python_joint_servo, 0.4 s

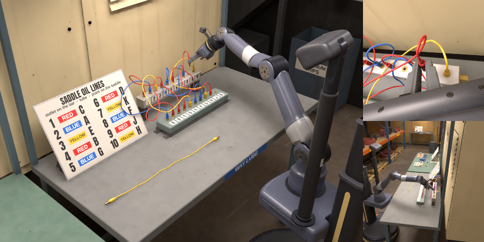R joints 5 51 28 32 63 -43, 798 41 1057, 62 42 -66, 55 -83 -1, 10. Torso joints 368. Base. Camera -729 1206 1937, 68 -49 -54, -59 -81 0
arm.servo_j([0.087, 0.893, 0.494, 0.556, 1.103, -0.753])
arm.gripper.move(0.010)
torso.move(0.368)
base.move(0.000, 0.000, 0.000)

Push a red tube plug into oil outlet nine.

arm.servo_j([0.136, 0.938, 0.565, 0.792, 1.052, -1.047])
arm.gripper.move(0.000)
